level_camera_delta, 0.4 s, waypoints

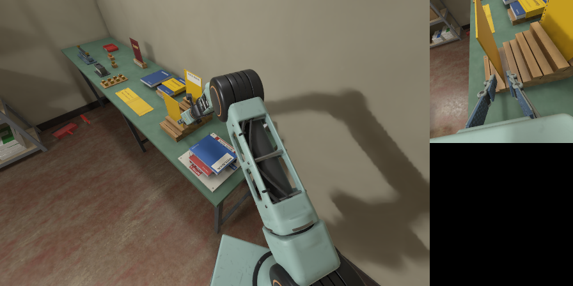R -177 630 691, -50 71 49, 70 0 71, 28. Base. Head 16 50. Camera 759, 0 77 64, 100 0 0

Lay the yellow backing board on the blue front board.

R493509507501500501500 B500500500 E500500
